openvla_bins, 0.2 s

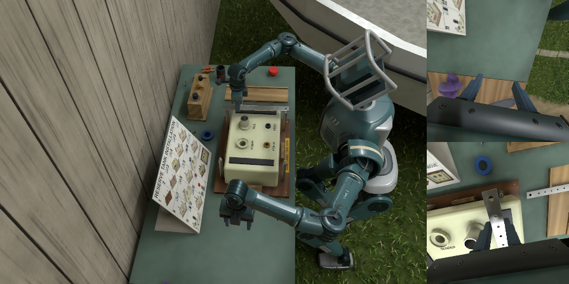R 112 -163 1914, 7 62 78, 10 -78 62, 27. L 85 283 1439, 8 63 77, 97 13 -20, 64. Base. Camera 1593, -8 -62 -78

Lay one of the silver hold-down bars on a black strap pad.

128 128 128 128 129 128 2 128 128 128 128 128 128 147 128 128 128
